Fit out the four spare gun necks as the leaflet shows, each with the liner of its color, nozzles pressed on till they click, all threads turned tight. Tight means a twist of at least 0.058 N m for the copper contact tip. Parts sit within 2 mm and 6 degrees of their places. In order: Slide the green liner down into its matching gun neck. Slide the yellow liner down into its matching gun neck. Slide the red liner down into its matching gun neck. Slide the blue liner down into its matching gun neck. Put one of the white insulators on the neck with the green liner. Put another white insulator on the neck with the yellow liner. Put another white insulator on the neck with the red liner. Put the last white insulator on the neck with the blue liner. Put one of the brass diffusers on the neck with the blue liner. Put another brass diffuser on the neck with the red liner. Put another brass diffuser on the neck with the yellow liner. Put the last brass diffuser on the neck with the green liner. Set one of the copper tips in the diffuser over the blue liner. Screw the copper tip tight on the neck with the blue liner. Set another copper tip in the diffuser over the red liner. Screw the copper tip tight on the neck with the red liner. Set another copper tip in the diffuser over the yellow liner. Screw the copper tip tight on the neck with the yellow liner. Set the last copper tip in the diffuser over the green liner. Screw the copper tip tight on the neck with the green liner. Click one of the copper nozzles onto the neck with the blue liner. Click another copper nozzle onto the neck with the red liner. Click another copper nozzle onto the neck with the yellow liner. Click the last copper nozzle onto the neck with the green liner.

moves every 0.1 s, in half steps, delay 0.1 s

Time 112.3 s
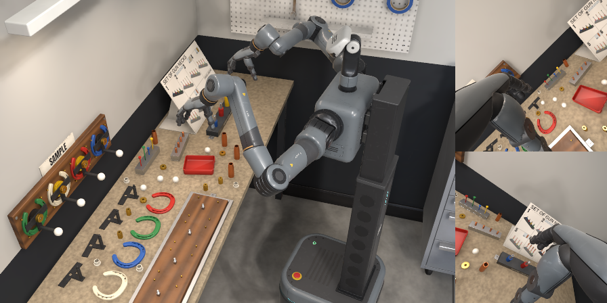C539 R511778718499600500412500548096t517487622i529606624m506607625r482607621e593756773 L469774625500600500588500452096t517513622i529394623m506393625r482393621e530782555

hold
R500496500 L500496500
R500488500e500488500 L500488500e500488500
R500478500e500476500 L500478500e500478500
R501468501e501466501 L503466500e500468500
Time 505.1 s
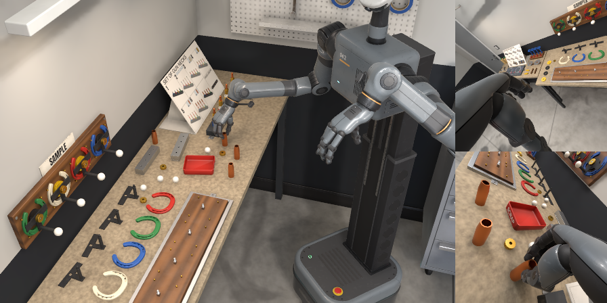C539 R489851712500600500421500439014t517531623i525562625m506561625r487540558e595800733 L574726525500600500590500544096t517513622i529394623m506393625r482393621e666734535

R498422509499518501500r500502499e505502494
R494414516499520501500t502519494i499489496m500491496
R488416525499522501500t503521493i499488496m500490495
R484422539499522501500
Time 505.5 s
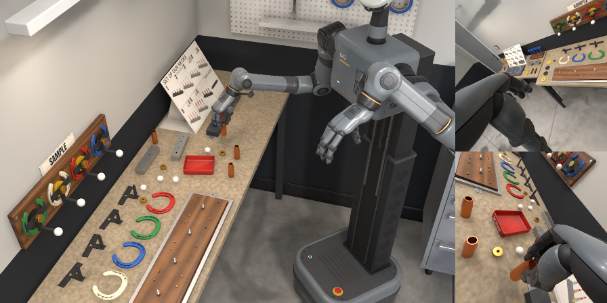C539 R488835714499600499414498450014t516531623i525562625m506561625r486543556e596800732 L574726525500600500590500544096t517513622i529394623m506393625r482393621e666734535

R479428553500520503500
R473438565500520503500
R471448571499522501500
R474460568499522501500
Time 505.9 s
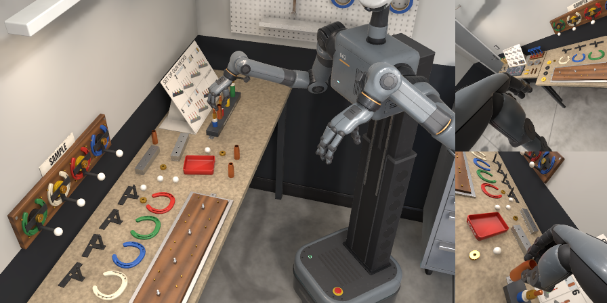C539 R483820725497600498407496464014t516531623i525561625m506561625r486543556e592799735 L574726525500600500590500544096t517513622i529394623m506393625r482393621e666734535

R476472562500520503500
R481488548500520503500
R488502535500520503500
R494516519500514503500
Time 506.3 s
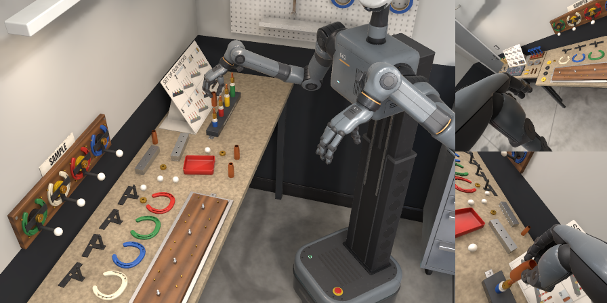C539 R478813737495600498403495478014t516531623i525561625m506561625r486543556e587797738 L574726525500600500590500544096t517513622i529394623m506393625r482393621e666734535

R497522506
R501518499
hold
R500500500
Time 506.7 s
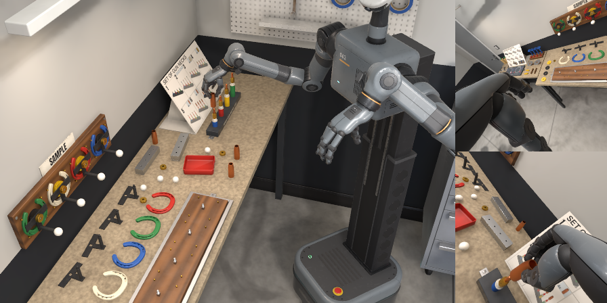C539 R477817741494600498401494486014t516531623i525561625m506561625r486543556e588798736 L574726525500600500590500544096t517513622i529394623m506393625r482393621e666734535

hold
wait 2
R503504497501500499500
R504508496501500496500
R504514496
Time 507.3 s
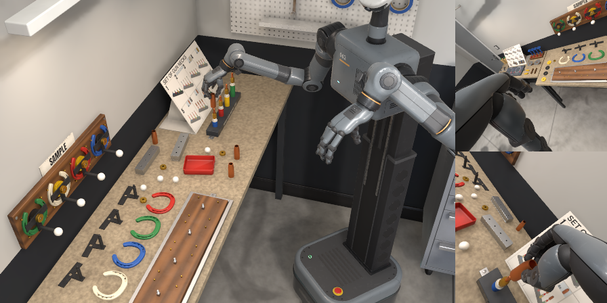C539 R477818741494600499401494486014t516531623i525561625m506561625r486543556e588798736 L574726525500600500590500544096t517513622i529394623m506393625r482393621e666734535

R501516499
R500518500
R500518500
R501518499
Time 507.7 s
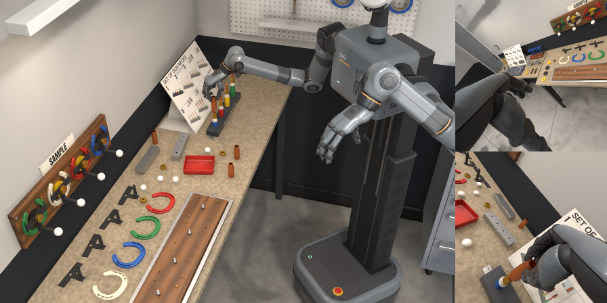C539 R478821740496600499401496486014t516531623i525561625m506561625r486543556e589798736 L574726525500600500590500544096t517513622i529394623m506393625r482393621e666734535

R501518499
R500516500
R500512500
R501512501
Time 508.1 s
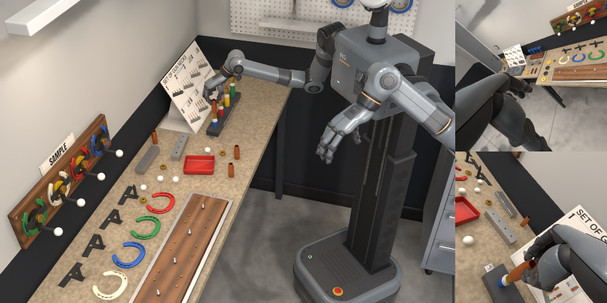C539 R478825740496600499401496486014t516531623i525561625m506561625r486543556e589799735 L574726525500600500590500544096t517513622i529394623m506393625r482393621e666734535

R501514501
R500518500
R500518500
R500518500
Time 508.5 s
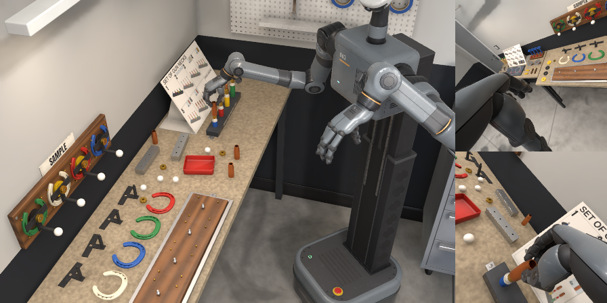C539 R478829740496600499401496486014t516531623i525561625m506561625r486543556e590799734 L574726525500600500590500544096t517513622i529394623m506393625r482393621e666734535

R500518500
R500514500
R500510500
R500508500t504520493
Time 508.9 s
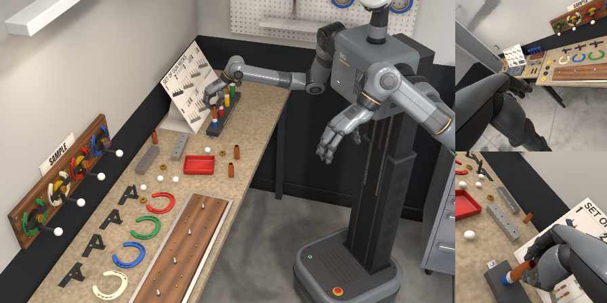C539 R478833740496600499401496486014t516531623i525561625m506561625r486543556e591799734 L574726525500600500590500544096t517513622i529394623m506393625r482393621e666734535

R500506500
R500504500
hold
hold
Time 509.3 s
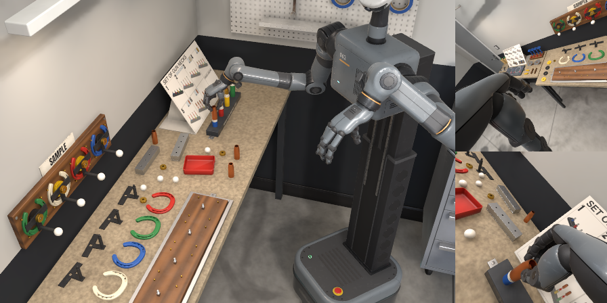C539 R478834740496600499401496486014t517531623i525562625m506561625r486543556e591799733 L574726525500600500590500544096t517513622i529394623m506393625r482393621e666734535

hold
hold
R501502499t503524491i499485494m500488494e500504492
R501508499t505537483i498478490m500481490r500500501
R500512500t506541479i498476489m500479488
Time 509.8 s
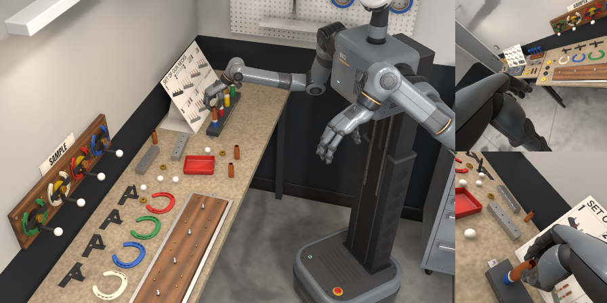C539 R478835740496600499401496486013t517531623i525561625m506561625r486543556e591800733 L574726525500600500590500544096t517513622i529394623m506393625r482393621e666734535

R500514500t507542478
R503516500r500500499
R503524500i498476489
R501530501
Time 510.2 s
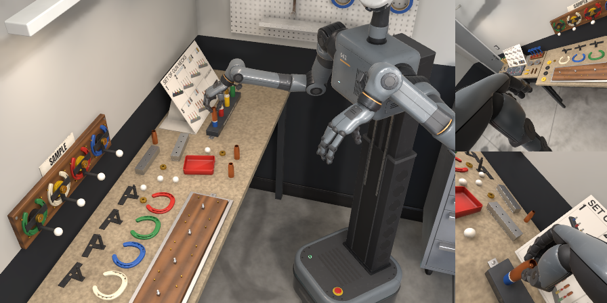C539 R478836740494600499401494486013t517532623i525561625m506561625r486543557e591800732 L574726525500600500590500544096t517513622i529394623m506393625r482393621e666734535

R501534501
R501536501t506542477i498478490
R501538501
R500538500
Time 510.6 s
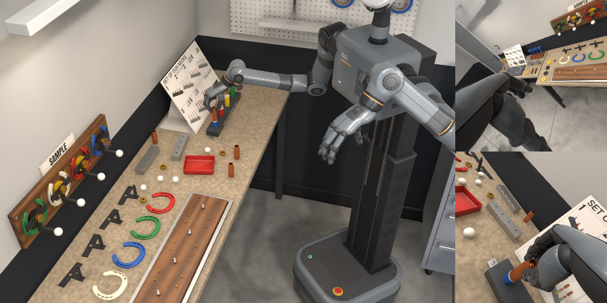C539 R478836740493600499401493486013t516532623i525561624m506561625r486543556e591800732 L575726524500600501590500544096t517513622i529394623m506393625r482393621e666734535

hold
hold
R500540500
hold
R500542500
R500544500
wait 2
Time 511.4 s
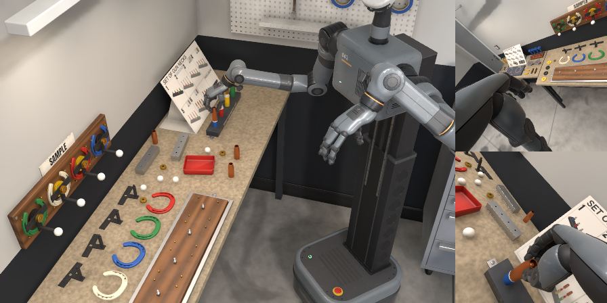C539 R478836740493600500401493486013t516532623i525561624m506562624r486543556e591800732 L575726524500600501590500544096t517513622i529394623m506393625r482393621e666734535

hold
R500546500
hold
R500548500
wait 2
R500534500
R500520500
R499510501
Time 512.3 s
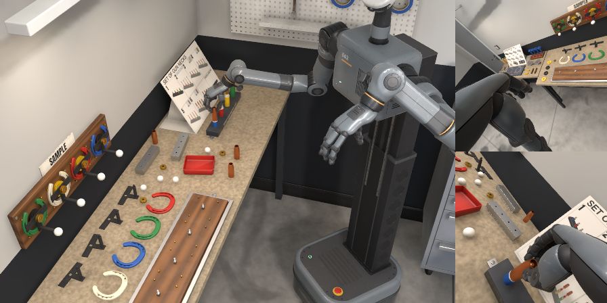C539 R478836740493600500401493486013t516533623i525561624m506562625r486543556e591800732 L575726524500600501590500544096t517513622i529394623m506393625r482393621e666734535

R500502500
R500496500
R499494499
hold
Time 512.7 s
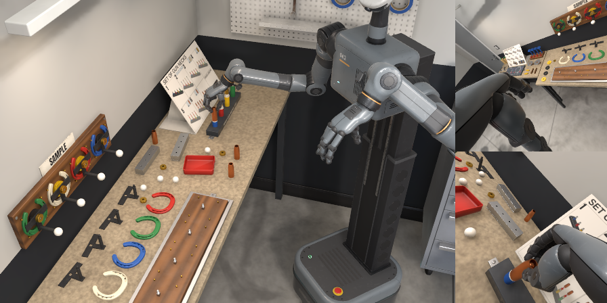C539 R478836740496600499401495486013t516533623i525562624m506562625r486543556e591800732 L574726525500600500590500544096t517513622i529394623m506393625r482393621e666734535

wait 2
R500498500t503523492i499488496m500488495
R500500500t501500500i500499500m500499500
Rt500499500i500501500m500501500
Rt500499500i500502500m500502500
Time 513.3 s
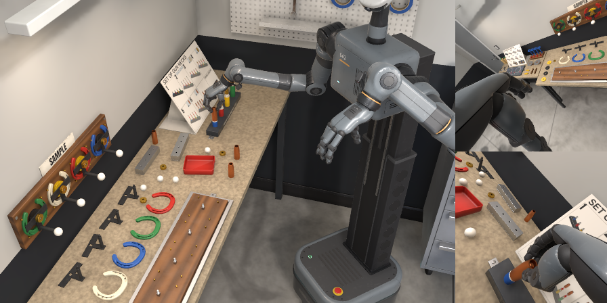C539 R478836740496600499401495486014t516531623i525562625m506562625r486543556e591800732 L574726525500600500590500544096t517513622i529394623m506393625r482393621e666734535

Rt500500499i500502500m500503500
Rt500499500i500502500m500503500
Rt500493500i501508500m500507500r500499504
Rt501493500i501507500r500499505
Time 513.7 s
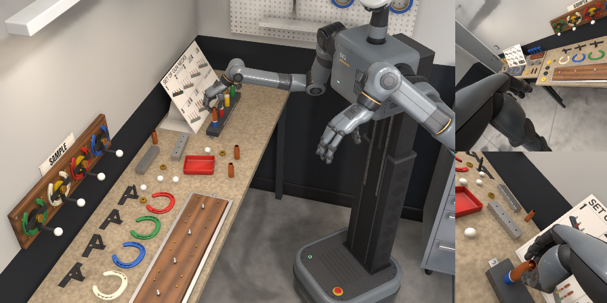C539 R478836740496600499401496486020t516529623i525565625m506565625r486543556e591800732 L574726525500600500590500544096t517513622i529394623m506393625r482393621e666734535

Rt501496500i500503500r500499505
Rm500501499r500499505
R500498500r500499505
R500480500r500499504
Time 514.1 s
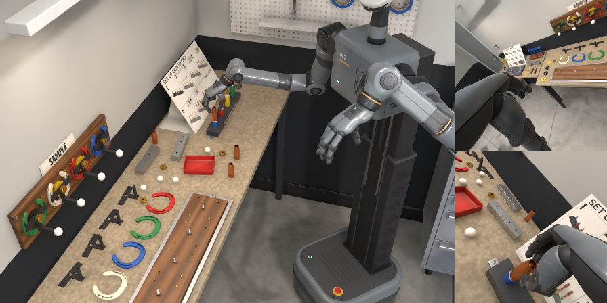C539 R478836740496600499401496486031t517523623i526570625m506570625r487541562e591800732 L574726525500600500590500544096t517513622i529394623m506393625r482393621e666734535

R501462496500498500500i500501500
R508458483500488500500
R515466468501478499500
R528480445500472497500
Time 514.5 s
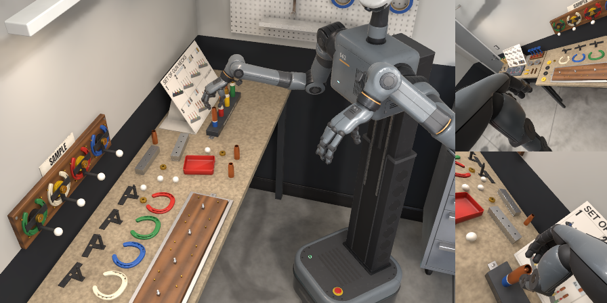C539 R478829738496600499402496482031t517523623i526570625m506570624r487540566e591799734 L574726525500600500590500544096t517513622i529394623m506393625r482393621e666734535

R539496422500472497500
R544506410500472497500
R544510407500472497500
R545514409500472497500e526508483
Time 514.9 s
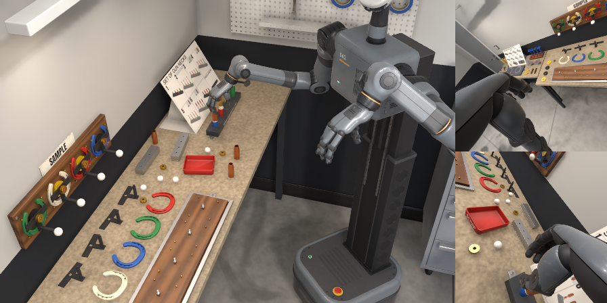C539 R486827723498600499408497462031t517523623i526571625m506570624r487540566e596800734 L574726525500600500590500544096t517513622i529394623m506393625r482393621e666734535

R545514409501470499500
R544514410500470497500
R540514415500472497500
R536520427499472499500
